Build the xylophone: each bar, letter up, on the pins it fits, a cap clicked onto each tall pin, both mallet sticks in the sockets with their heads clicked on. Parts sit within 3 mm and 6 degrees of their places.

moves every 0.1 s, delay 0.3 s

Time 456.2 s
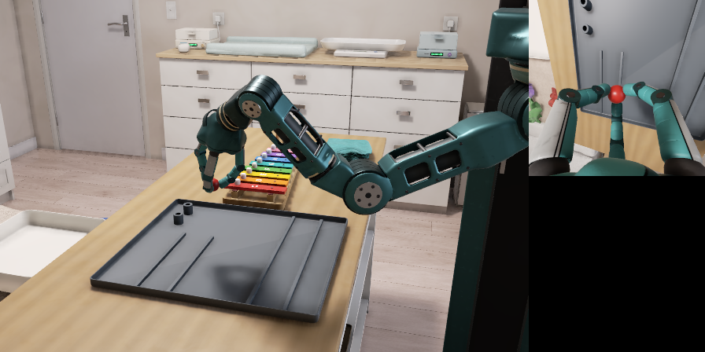C520 R473599511477595521571531436022t500480652i517510652m483510652e548593490

Rm516492492 B495499528
Rm516492492 B498499517
R499500501m516492492 B499499507
Rm516492492 B494499503
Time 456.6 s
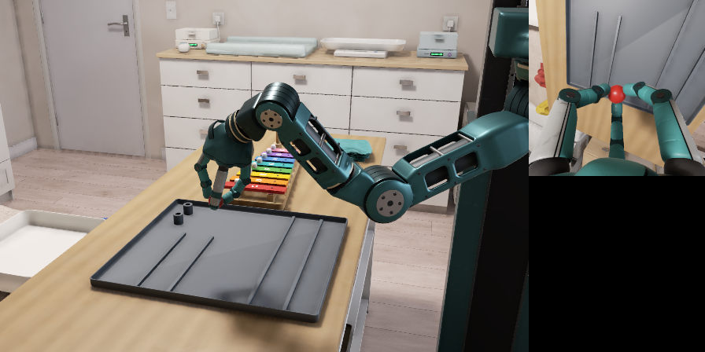C520 R477599491474595517579531448022t500480652i517510652m483510652e554593482

Rm516492492 B485499502
Rm516492492 B475499498
Rm516492492 B466500492
Rm516492492 B458500489
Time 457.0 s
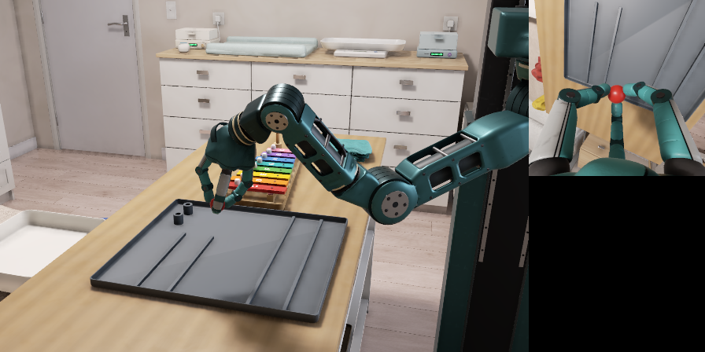C520 R478599488474595517581531450022t500480652i517510652m483510652e555593481

R500500502i483491491m516492492 B451501489
Ri483491491m516492492 B445501490
Rm516492492 B439501491
Ri484491491m516492492 B435502492
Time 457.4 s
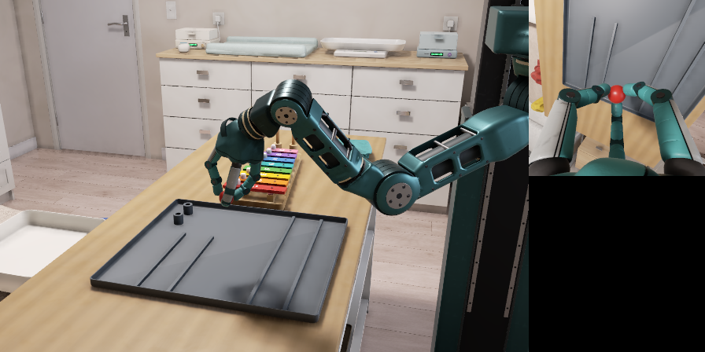C520 R482599499474595516582531451022t500480652i517510652m483510652e559593493

Rm516492492 B432502492
Rm516492492 B431502495
Rm516492492 B430502497
Rm516492492 B431502497
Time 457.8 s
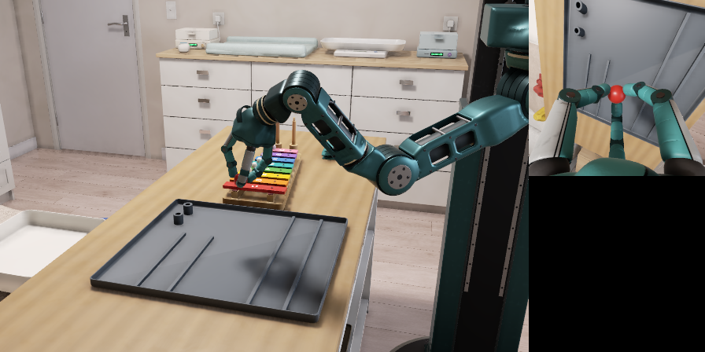C520 R488599526474595516581531450022t500480652i517510652m483510652e566593519

Rm516492492 B433502499
Ri483491491m516492492 B437502500
Ri483491491m516492492 B441502501
Ri483491491m516492492 B447501502
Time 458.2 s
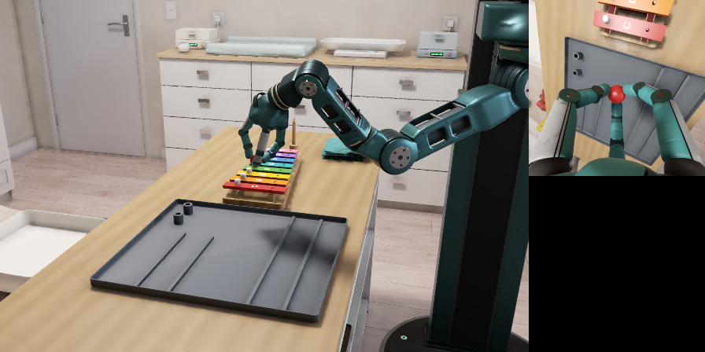C520 R496599557474595517581531449022t500480652i517510652m483510652e574593549

Ri483491491m516492492 B453501504
Ri483491491m516492492 B461501503
Ri483491491m516492492 B469501502
Ri483491491m516492492 B478501502
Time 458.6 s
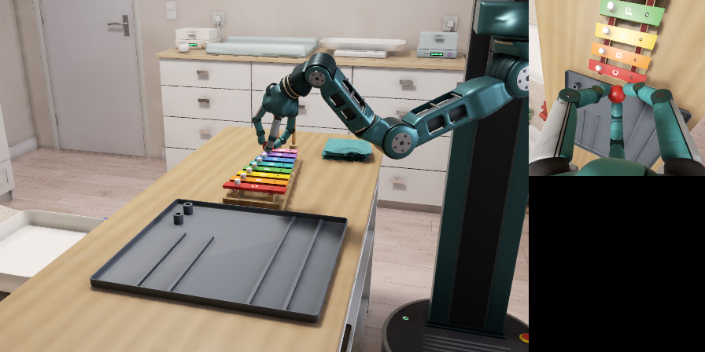C520 R503599583474595516580531449022t500480652i517510652m483510652e581593575

Ri483491491m516492492 B487501502
Ri483491491m516492492 B496501500
Ri483491491m516492492 B504501490
Ri483491491m516492492 B511501475
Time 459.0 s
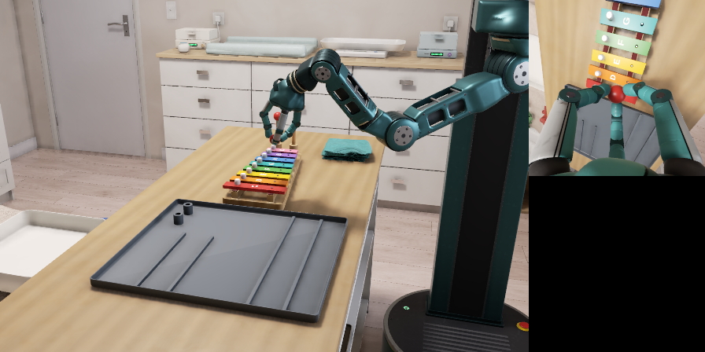C520 R507599596474595516580531449022t500480652i517510652m483510652e585593588

R500500500i483491491m516492492 B518500457
R499501501i483491491m516492492 B523500443
R499501501i483491491m516492492 B528499433
Ri483491491m516492492 B531499425
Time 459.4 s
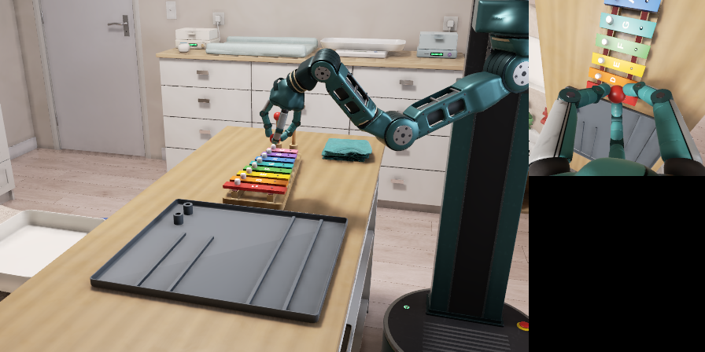C520 R507599598474595517579531448022t500480652i517510652m483510652e584593589

R500500501i483491491m516492491 B533498420
Ri483491491m516493491 B533498420
Ri483491491m516493492 B532498423
Ri483491491m516493492 B529498429
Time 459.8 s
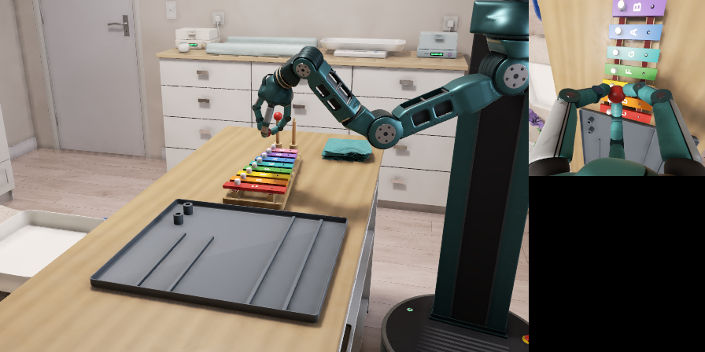C520 R500599616478595521569531435022t500480652i517510652m483510652e575593593

Ri483491491m516493492 B525498438
Ri483491491m516493492 B520499451
R500499499i483491491m516493492 B515499466
Ri483491491m516493492 B508499482
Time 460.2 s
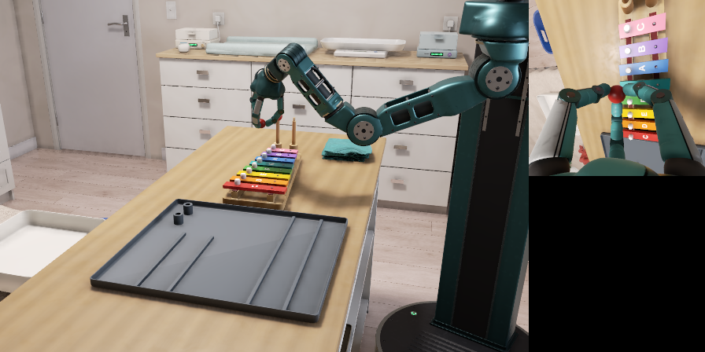C520 R497599639483595526554531421022t500480652i517510652m483510652e565593601

Ri483491491m516493492
R501499499i483491491m516493492
Ri483491491m516493492
Rm516493492
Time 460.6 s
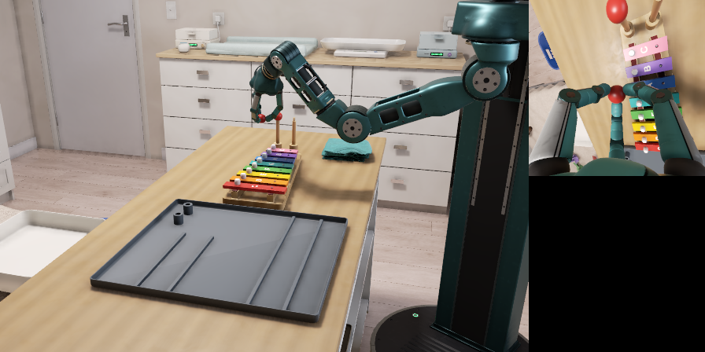C520 R498599651486595527545531416022t500480652i517510652m483510652e561593606

Rm516493492
Rm516493492
Rm516493492
Rm516493492
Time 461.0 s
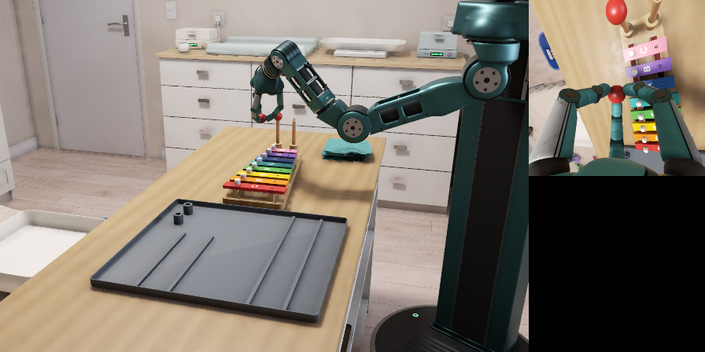C520 R498599651486595527545531416022t500480652i517510652m483510652e561593606

Rm516493492
Rm516493492 B500500500
R504500503500501500500t500523488i471484479m529485481
R509499508500503500500t500534477i459477461m541478463
R517498515500506500500t500537474i457475456m543477458
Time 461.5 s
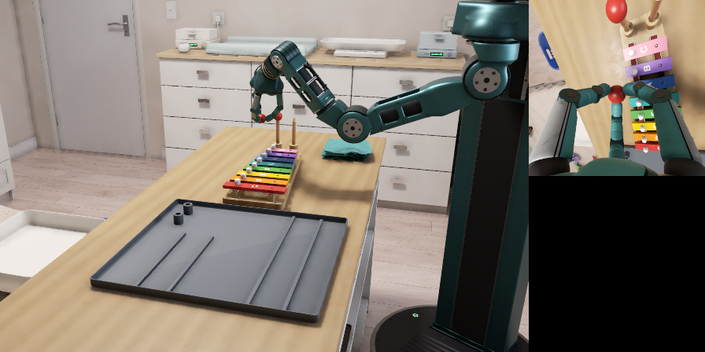C520 R498599651486595527545531416022t500480652i517510652m483510652e561593605

R525497521500509500500m543477459
R532497526500513500500m542477459
R536496530500516500500m542477459
R535498530500515500500m542477459
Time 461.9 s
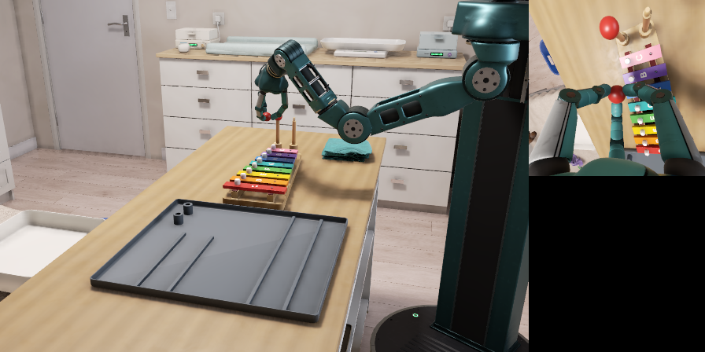C520 R503599655487595528539531413020t500481652i516509651m484509651e562594607

R531500527500512499500m542477459
R523502520500508499500m542477459
R514503511500504500500m542477460
R507503505m542477460
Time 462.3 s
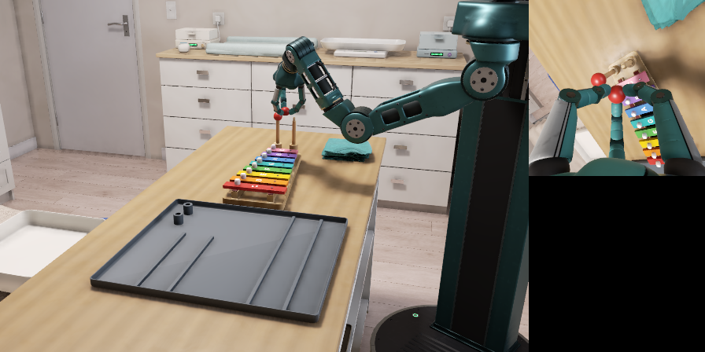C520 R518598668493595530520531407020t500481651i516509651m484509651e566596614

R503502502m542477459
R501501501m542477459
Rm542477459
Rm542477460
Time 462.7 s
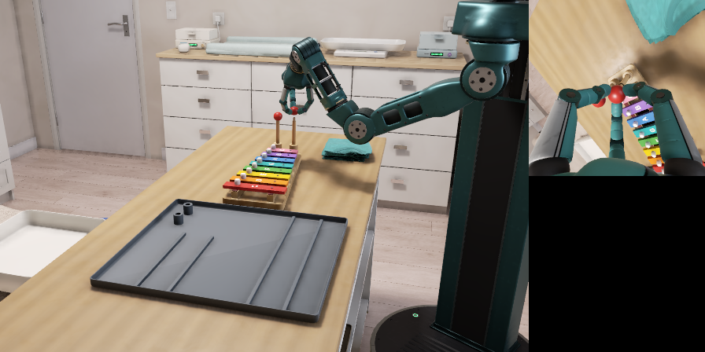C520 R524599672495595530515531406020t500481651i516509651m484509651e569598617

R500500500m542477460
Rm542477460
Rm542477459
Rm542477460
R501502500m542477460
R501505500m542477460
R501507501m542477460
R500507500501500500500m542478460
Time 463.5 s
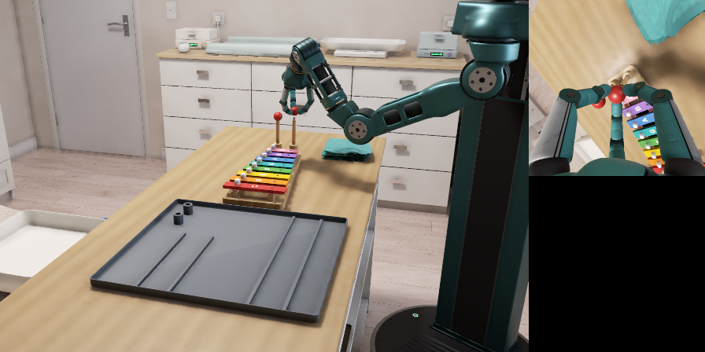C520 R524599672495595530515531406020t500481651i516509651m484509651e569598618

R500506500m542478460
R500506500m542478460
R500506500m542478460
Rm542478460
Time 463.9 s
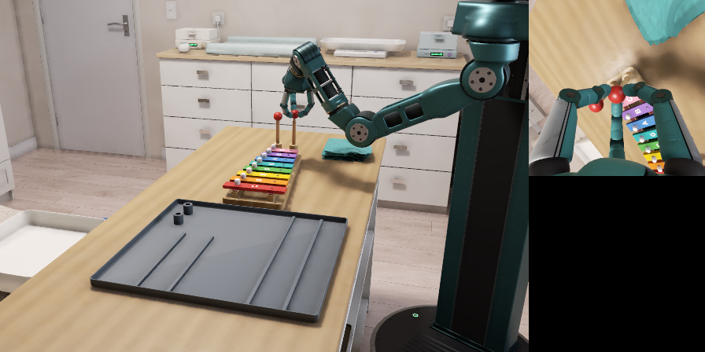C520 R524602673495595531515531406020t500481651i516509651m484509651e570600617

Rm542478460
R500503500m542478460
Rm542478460
R500504500m542478460
R500506500m542478460
R500508500m542478460
R500510500m542478460
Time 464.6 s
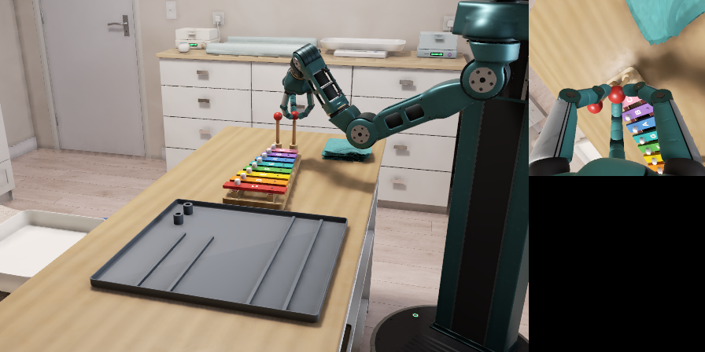C520 R524603673495595531515532406020t500481651i516509651m484509651e570601617

R500511500m542478460
R500512500m542478460
R499512500m542478461
Ri457476458m542478461
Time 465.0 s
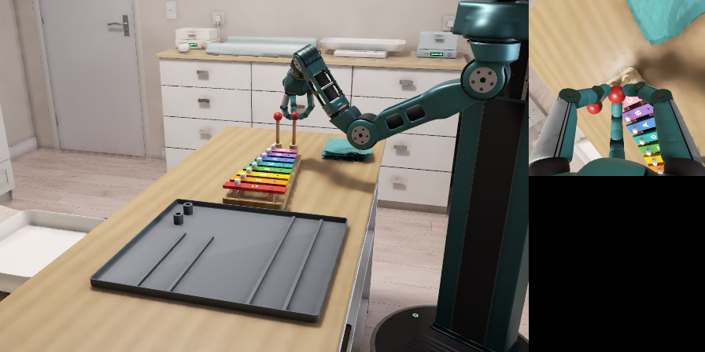C520 R524603673494595532515532407020t500481651i516509651m484509651e571602616

Rm542478460
Rm542478460
Rm542478461
R500507500m542478460
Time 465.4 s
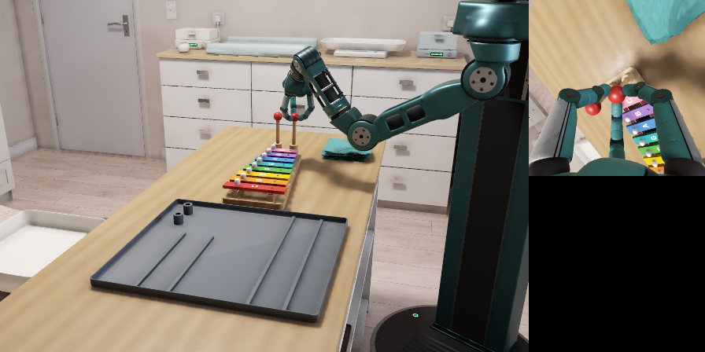C520 R524604673494595532515532407020t500481652i516509651m484509651e571603616

R500504500m542478460
R500502501m542478461
R500500501m542478461
Rm542478460
R500500500m542478460
Rm542478460
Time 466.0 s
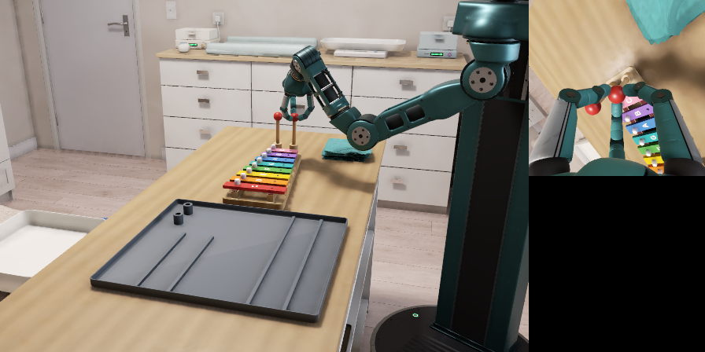C520 R524604673495595531515532406020t500481651i516509651m484509651e571602616

Rm542478460
Rt501535476i459476460m541479463
Rt500518491i476486485m523488486
Rt500499500i499500500m501500500
Ri501500500m499500500
Rt500499500i501501500m499500500
Rt500499499i501500499m499501499
Rt500498499i502501499m498501499
Rt500497500i502501500m497501500
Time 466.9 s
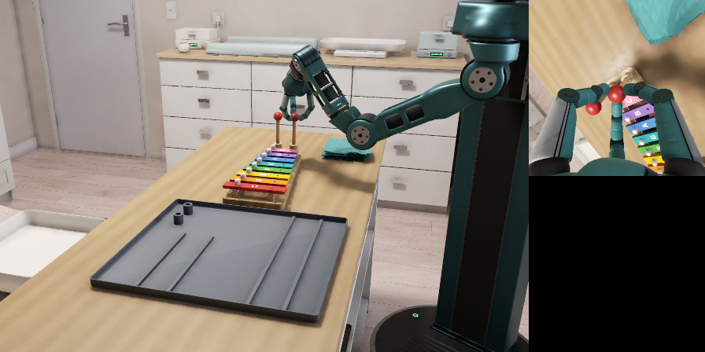C520 R524604673495595531515531406025t500479652i518511652m482510652e571602617

Ri502501500m498501500
Ri502501501m498501501
Rt500498501i502501501m498501501
Ri502501501m498501501
hold
Rm498501500
hold
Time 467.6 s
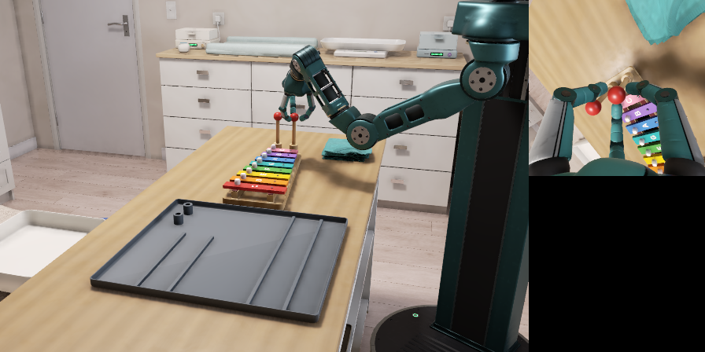C520 R524604673495595531515531406033t500474652i522513652m479512652e571602617

hold
R500497500
R500493500t500501500
R500489500499500500500t500505500i496498500m503498501
R500487500497499500500
R500489501493498499500t500505500i496498500m504498500
R500493502489496497500t500505500i496498500m505497500
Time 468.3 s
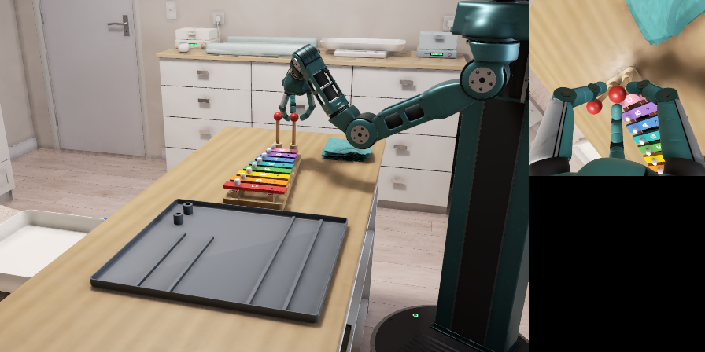C520 R524603673495595531515531406035t500474653i522513652m477513652e570601617

R500496502487495497500t500505500i496498500m505497500
R500496502486495497500t500505500i496498500m505497500
R500496501488496497500t500505500i496497500m505497500
R500497501490497498500t500505500i496497500m505497500
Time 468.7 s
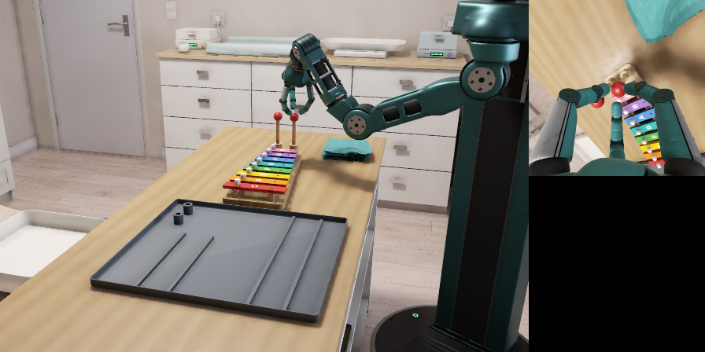C520 R524599673496598521519522404025t500480653i518511652m481511653e568594621

R500498501493498499500t500505500i496497500m505497500
R500498501t500505500i495497500m505497500
R500499501499499500500t500505500i495497500m505497500
Rt500506500i495497500m505497500
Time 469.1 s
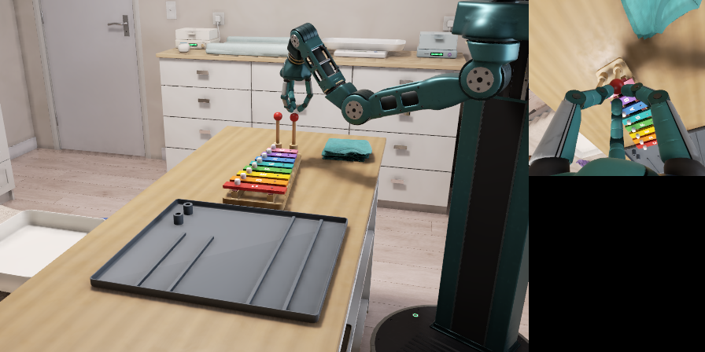C520 R524597673500600503525503403013t500486653i514508653m486508653e568586627

Ri495497500m506497500
Rt500502499i498499499m503498499
Rt500506497i493496496m507496496
Ri493496496m507496496
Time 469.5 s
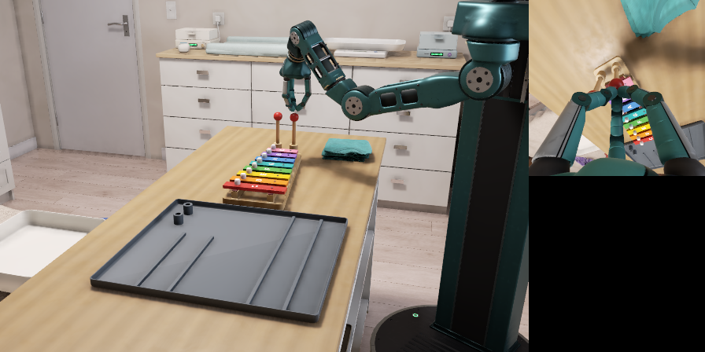C520 R524597673500600500527500404001t500492653i509505653m492505653e568584629

Rm507496496
R499502500
R499504501
R499505501
R500505500
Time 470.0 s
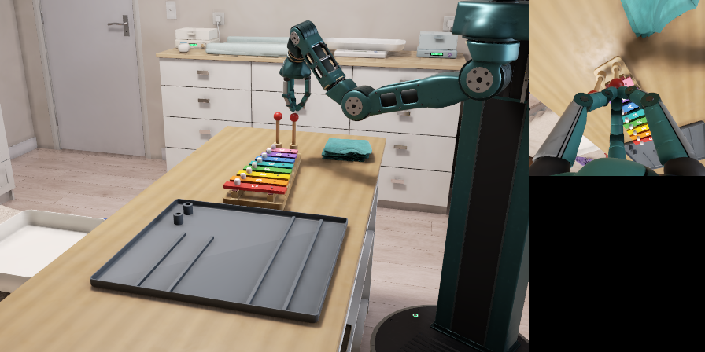C520 R524597673500600500527500404000t500493653i507504653m493504654e568584629

R500505499
R500505499
R501508500i494497497
R500512500
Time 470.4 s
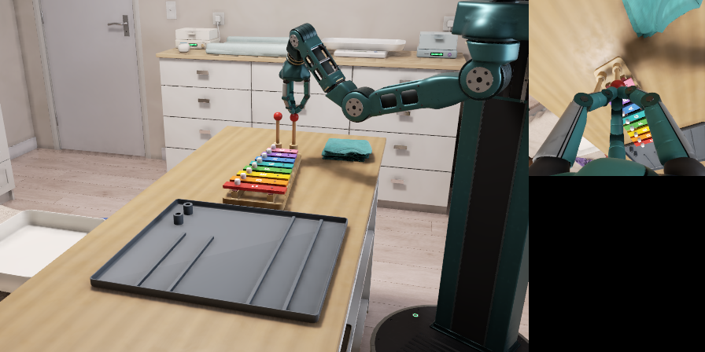C520 R524599673500600500527500404000t500493653i507504653m493504653e569585628

R500516499
R500520499m506497497
R499523499i495497498
R499525499t500505497i495497498
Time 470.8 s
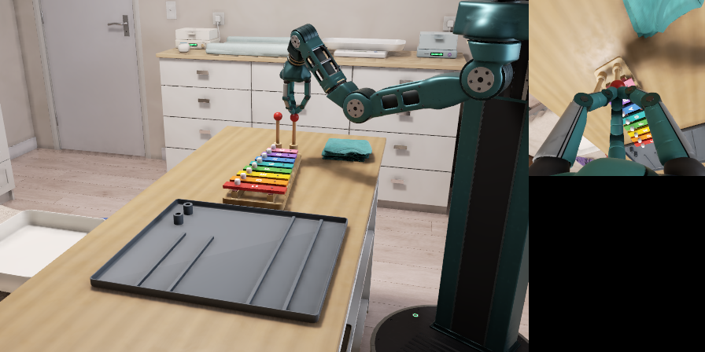C520 R524599673499600501527501404000t500493653i507504653m493504653e569586628

R499526500
Rt500507496i492495496m509495495
Rm509495496
Ri492495497
